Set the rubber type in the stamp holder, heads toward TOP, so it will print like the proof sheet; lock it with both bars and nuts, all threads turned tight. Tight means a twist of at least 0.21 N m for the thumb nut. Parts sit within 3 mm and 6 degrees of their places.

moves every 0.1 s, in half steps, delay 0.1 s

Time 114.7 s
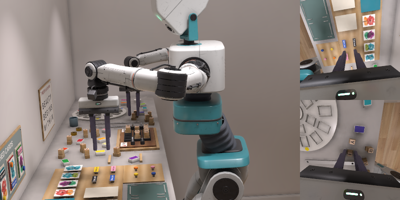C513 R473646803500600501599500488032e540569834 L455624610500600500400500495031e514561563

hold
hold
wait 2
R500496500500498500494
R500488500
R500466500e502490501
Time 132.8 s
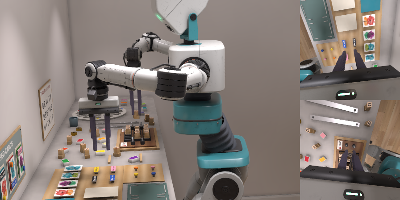C513 R479630737501600501600499505018e492555810 L455624610500600500400500495031e514561563

R501512469
R499506489498500501500
R499502498
hold
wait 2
R500508500
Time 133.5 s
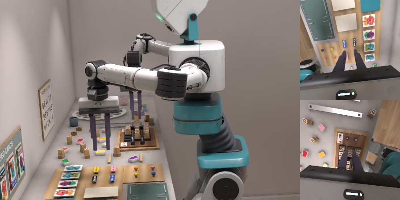C513 R479631733500600500600500505018e489556807 L455624610500600500400500495031e514561563

R500518500
R500526500
R500532500
R502532501
R500526500
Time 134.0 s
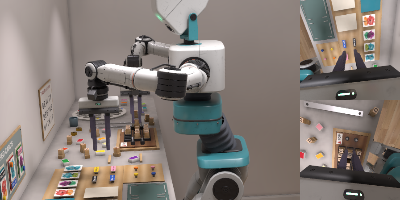C513 R479638733500600500600500505018e488560807 L455624610500600500400500495031e514561563

R500520500
R500516500
R500510500
R500504500
R500502500
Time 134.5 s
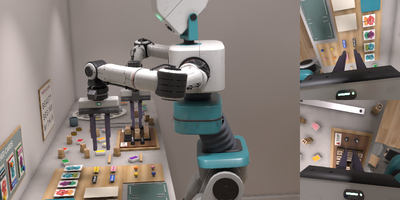C513 R479642733500600500600500505018e488562806 L455624610500600500400500495031e514561563

hold
hold
R500500500500498500514
hold
hold
hold
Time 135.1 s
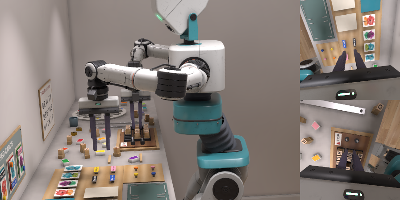C513 R479642733500600500600500506029e488562806 L455624610500600500400500495031e514561563

hold
R500494500
R500484500
R499466504500502500500
R498454512
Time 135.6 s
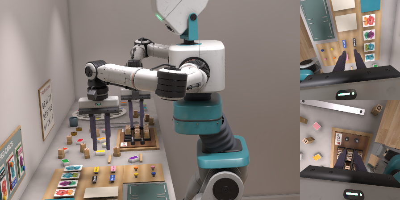C513 R479640733500600500600500506032e488561807 L455624610500600500400500495031e514561563

R500458535499506496500e533474529
R502470563500510494500
R508484590500514494500
R520496608500518492500
R535506613501520490500
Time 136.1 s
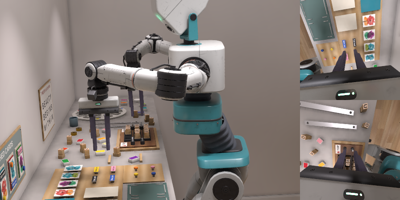C513 R481631753505600499600495494032e507559823 L455624610500600500400500495031e514561563

R547512608501518490500
R552518591500516492500
R550524569500514494500
R533520543501508496500
R516510522503504497500
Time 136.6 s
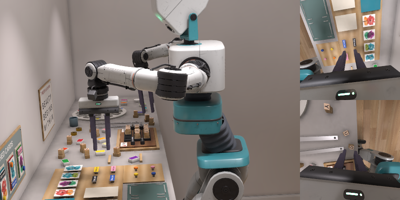C513 R493636775511599497597489480032e535566834 L455624610500600500400500495031e514561563

R506504508
hold
hold
R502514501
R504530501
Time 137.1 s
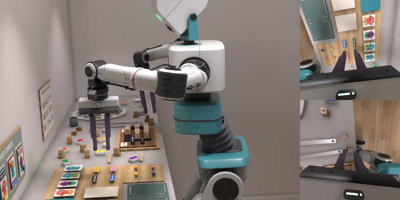C513 R494638776512599498597488480032e536567834 L455624610500600500400500495031e514561563

R506538502499502502500
R506538502
R502526501
R500514500500500500481
hold
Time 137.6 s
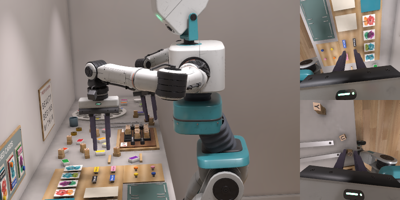C513 R495646776512599498597488479032e536569834 L455624610500600500400500495031e514561563

R500502500
hold
R500500500
R500492500
R500480500500500500494
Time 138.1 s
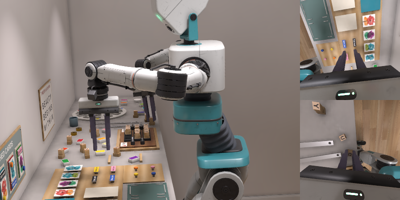C513 R495645776512599498597488479018e536569834 L455624610500600500400500495031e514561563

R501454498
R497432495e499478498
R487426479500496500500
R474432461499492502500
R462458432501490502500
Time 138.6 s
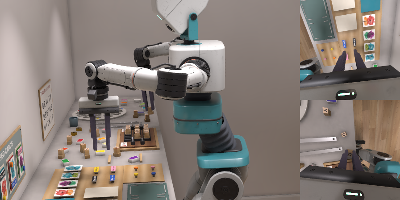C513 R493630773511599498598489481018e535564834 L455624610500600500400500495031e514561563

R452482408501488504500
R453494392500484506500
R460500383500484508500e380466426
R469506380499484510500
R478510380497484510500
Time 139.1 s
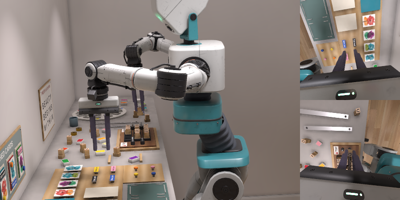C513 R481626742505600501600495496018e497554814 L455624610500600500400500495031e514561563

R489518392496486507500
R496524411496488505500
R499520441e464500447
R500510471499498504500
R498504491499498502500
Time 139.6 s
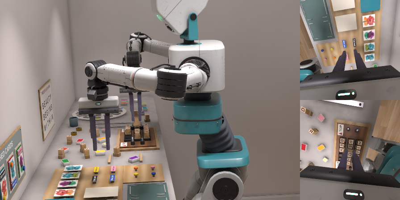C513 R480631722500600501600500504018e482553796 L455624610500600500400500495031e514560563

hold
hold
R500500500
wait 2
R500510500
R502520501
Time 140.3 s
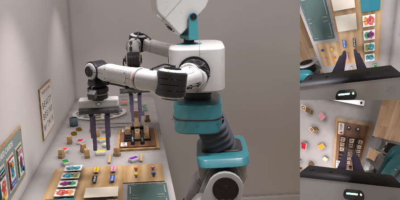C513 R480631721500600500600500505018e481554796 L455624610500600500400500495031e514560563

R502526501
R501532498499500502500
R500532500
R500528500
R500522500
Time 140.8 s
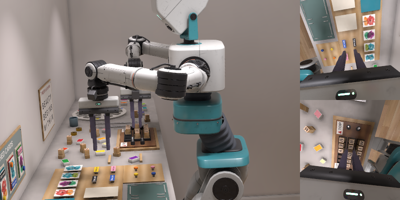C513 R480639721500600500600500505018e480558795 L455624610500600500400500495031e514560563

R500516500
R500510500
R500504500
R500502500
hold
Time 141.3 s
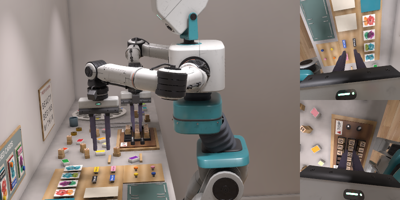C513 R480642722500600500600500505018e480560795 L455624610500600500400500495031e514560563

hold
R500500500500500500514
hold
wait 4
R500496500
R500490500
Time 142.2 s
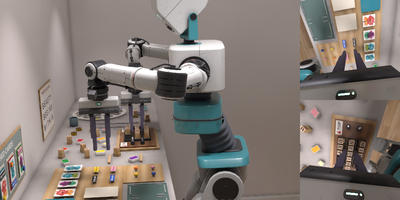C513 R480642722499600500600500505032e480560795 L455624610500600500400500495031e514560563

R499474502500502500500
R499454504500506500500
R499452516500520500500
R496466534500540500500
R495482551501558498500e537484551
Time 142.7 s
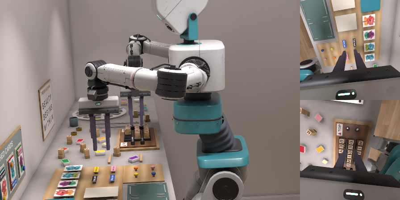C513 R480634723499600500600501498032e482555797 L455624610500600500400500495031e514560563

R495492565501574498500e547490558
R497498572500582500500e556500565
R498500575500584500500e561502562
R500500575500584500500
R503500574500586500500
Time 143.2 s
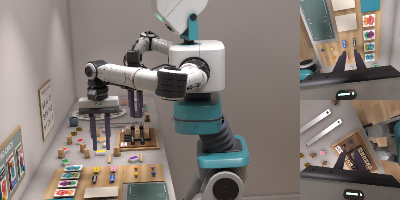C513 R479631743500600500569500428032e500554817 L455624610500600500400500495031e514561563

R507502573502586499500
R509500574502584499500
R509500574500584500500
R513500573500584500500
R516500572501584498500e579514530
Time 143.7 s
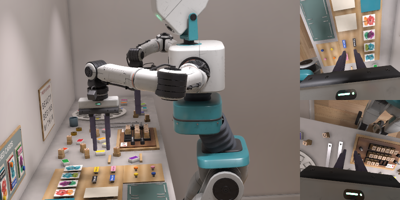C513 R481631764500600499493499400032e522560830 L455624610500600500400500495031e514561563

R518500572502584499500
R518502570502586501500
R522508571502586501500
R522516565500578500500
R521526556500568500500
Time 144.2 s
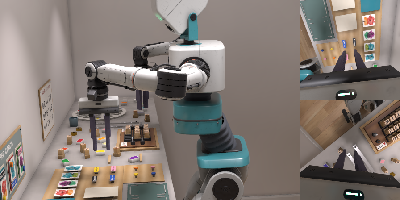C513 R486632782500600500427500432032e540565834 L455624610500600500400500495031e514561563

R516526543502552499500
R510516524502530499500
R503508509500512500500
R501504502500504500500
hold
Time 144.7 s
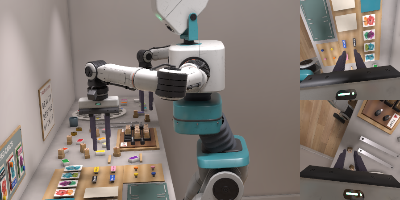C513 R490637792500600500406500467032e551569835 L455624610500600500400500495031e514561563

hold
R499512502
R499526502
R499534502
R499536502
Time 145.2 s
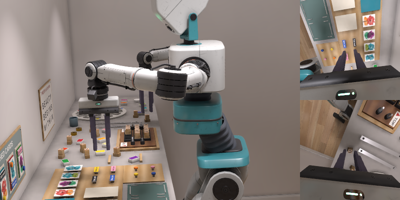C513 R490640792500600500406500467032e551570835 L455624610500600500400500495031e514561563

R500526500
R500514500500500500481
hold
hold
R500500500
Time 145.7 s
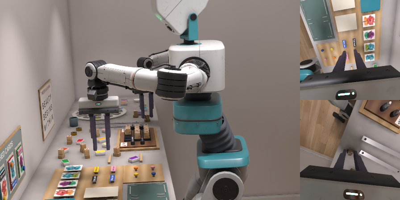C513 R490646792500600500406500467032e551570835 L455624610500600500400500495031e514561563

hold
hold
R500498500
R500490500500500500494
R500478500
R499452496500496500500
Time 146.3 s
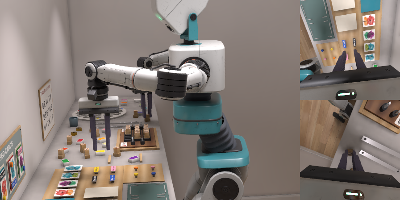C513 R490645792500600500406500467018e551570835 L455624610500600500400500495031e514561563

R497428489500488500500
R494424471500468500500
R488436450500448500500
R482460434501432498500e428466497
R481484425501420498500e414460489
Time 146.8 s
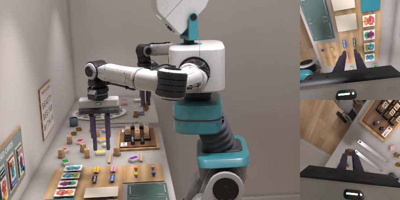C513 R488628786499600500416500446018e545567835 L455624610500600500400500495031e514561563

R480496421500416500500e413460482
R481500419498416499500
R481500419498416499500
R480502421498416499500
R480500421498416501500
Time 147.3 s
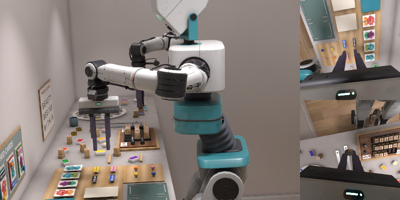C513 R483626764500600501481501402018e520556829 L455624610500600500400500495031e514561563

R480500421498416501500e423480452
R480500421498416499500e423480443
R480500421500416500500
R480500421499416502500
R480500421498416501500
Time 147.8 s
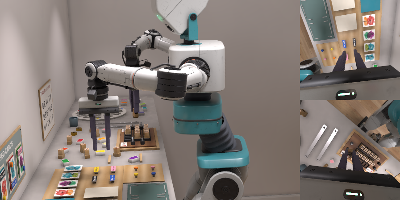C513 R477626742500600501559500419018e497552813 L455624610500600500400500495031e514561563

R479504423498416499500e444500431
R479510423500418500500
R482516430499426502500
R486522443498438501500
R490518464498458501500
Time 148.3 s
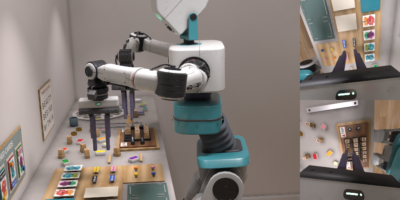C513 R472628720500600501599500484018e481553794 L455624610500600500400500495031e514561563

R495512482500478500500
R498504493
hold
hold
hold
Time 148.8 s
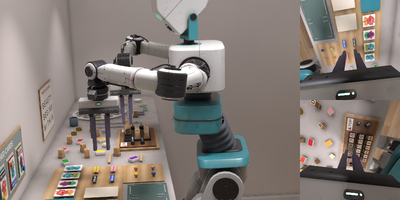C513 R470631715500600500600500505018e478555789 L455624610500600500400500495031e514561563

hold
R500510500
R500520500
R500526500
R500530500499500502500
R502532501
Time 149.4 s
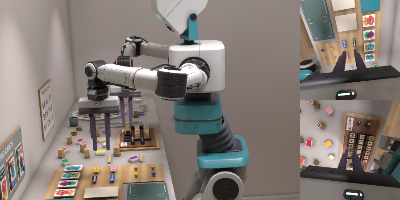C513 R470635715500600500600500505018e477557789 L455624610500600500400500495031e514561563

R502528501e498510499
R500520500e499502498
R498514499
R500510500
R500506500
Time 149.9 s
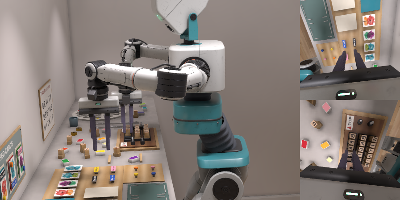C513 R470641715499600500600501505018e477560788 L455624610500600500400500495031e514561563

hold
hold
R500502500500500500514
hold
hold
hold
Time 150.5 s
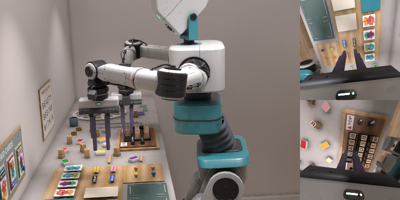C513 R470642715500600500600500505031e477560788 L455624610500600500400500495031e514561563

R500498500
R500492500
R500484500
R496466499500502500500
R490454499500508500500
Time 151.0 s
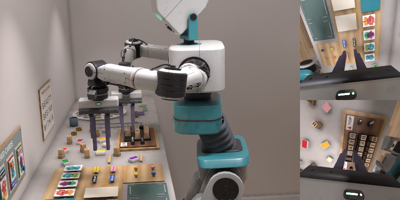C513 R470638715499600500600501504032e477559789 L455624610500600500400500495031e514561563

R469456499500524500500
R446470498500542500500
R423484498500558500500
R407496497498572499500e490498476
R398500498500578500500e487498467
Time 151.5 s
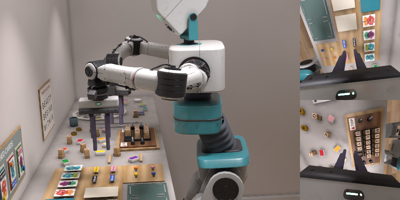C513 R453631714500600500592500460032e476556786 L455624610500600500400500495031e514561563

R394500497500580500500e485502460
R395502495499580502500e485504454
R396502498499580502500
R396506498499580502500
R397514496501578502500
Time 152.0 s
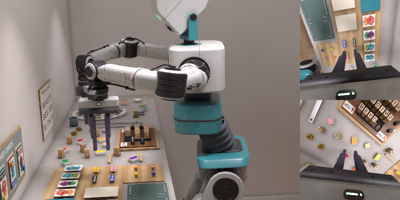C513 R427631714501600500544499410032e473557775 L455624610500600500400500495031e514561563

R409524496501570502500
R426526496501556502500
R452520498501536502500
R475514499499518504500
hold
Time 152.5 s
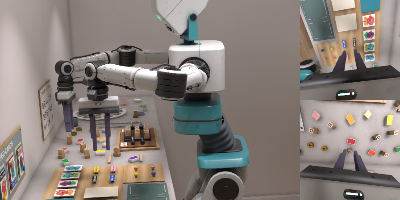C513 R408637713501600500493500400032e470564755 L455624610500600500400500495031e514561563

hold
hold
hold
hold
R498514499502500499500
R498528499
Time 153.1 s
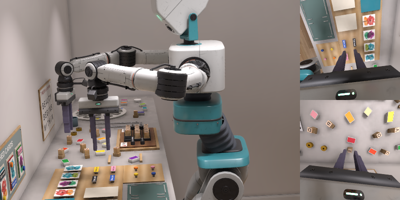C513 R407637713500600500492500400032e470566754 L455624610500600500400500495031e514561563

R501536498
R499536502
R498526501
R498514499500500500481
R501506498
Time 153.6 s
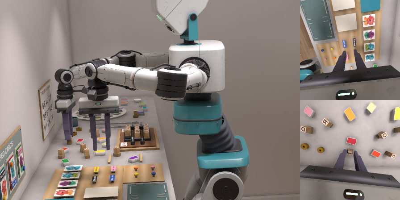C513 R407646713500600501492501400032e470570752 L455624610500600500400500495031e514561563

Re499492502
hold
hold
hold
R500500500500500500494
R500492500
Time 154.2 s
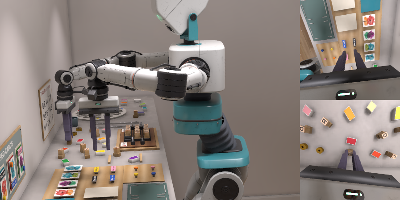C513 R407646713500600500492501400018e470570752 L455624610500600500400500495031e514561563

R500480500
R504456501500496500500
R513434500500492500500
R534426500500476500500e502446542
R555432498500458500500e505446558
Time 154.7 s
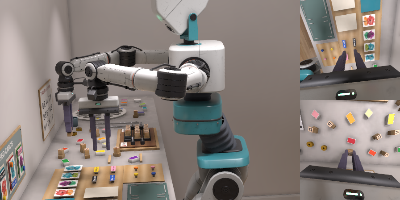C513 R410633713499600501502501400018e470561758 L455624610500600500400500495031e514561563

R578454496501440498500e511456566
R598478494501426498500
R604494494499422498500
R606500494499420496500
R606502494501418496500
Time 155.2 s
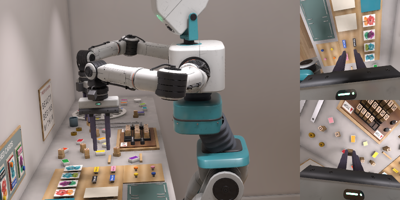C513 R436626711499600500564501423018e474554777 L455624610500600500400500495031e514561563

R604502494501418498500e511492533
R604506494501420498500
R604512494501422498500
R592520494501430496500
R573522495501444496500
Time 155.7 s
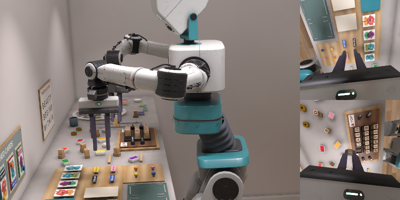C513 R462628710499600500598501481018e476553783 L455624610500600500400500495031e514561563

R547518495499464498500
R523512499498482499500
R508506500
R502502499501498498500
hold
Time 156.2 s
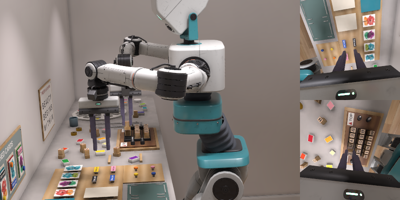C513 R470631710500600500600500505018e476556784 L455624610500600500400500495031e514561563

hold
hold
R500508500
R500518500501500502500e499500498
R500528500e497504495
R500530500
